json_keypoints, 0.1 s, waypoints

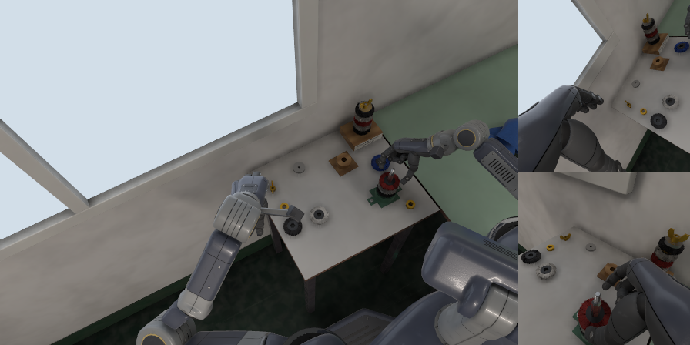R 451 -250 136, -16 47 -87, 95 31 0, 41, tips 14 7 124, 15 81 125, 6 45 63, -10 43 56, -22 42 51. L 442 147 339, 0 0 -100, -87 50 0, 96, tips 15 12 123, 21 -106 124, 4 -106 125, -13 -107 122, -28 -104 102. Base. Camera 36 242 1247, 47 -12 -87, -44 -89 -11
{"right": {"points": [470.1, -306.4, 240.1, 422.6, -259.3, 136.0, 480.3, -240.3, 136.0], "thumb": [14.3, 7.3, 124.3], "index": [14.9, 81.1, 125.5], "middle": [6.2, 45.1, 62.8], "ring": [-9.8, 43.1, 56.0], "little": [-22.0, 41.8, 50.6]}, "left": {"points": [441.8, 147.0, 459.2, 392.0, 176.2, 339.1, 492.6, 118.4, 339.4], "thumb": [15.1, 12.0, 123.1], "index": [21.1, -105.7, 124.2], "middle": [4.0, -106.2, 125.3], "ring": [-12.5, -106.9, 121.5], "little": [-28.1, -104.4, 102.2]}, "base": [0.0, 0.0, 0.000]}

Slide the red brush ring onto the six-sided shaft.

{"right": {"points": [479.6, -289.3, 291.3, 426.9, -248.0, 186.3, 489.0, -222.9, 186.3], "thumb": [14.4, 4.2, 124.3], "index": [14.9, 88.4, 125.4], "middle": [6.2, 44.1, 68.3], "ring": [-9.8, 40.6, 59.5], "little": [-22.0, 40.3, 54.1]}, "left": {"points": [441.9, 146.9, 459.1, 392.1, 176.0, 339.0, 492.7, 118.2, 339.3]}, "base": [-0.2, -0.1, 0.000]}
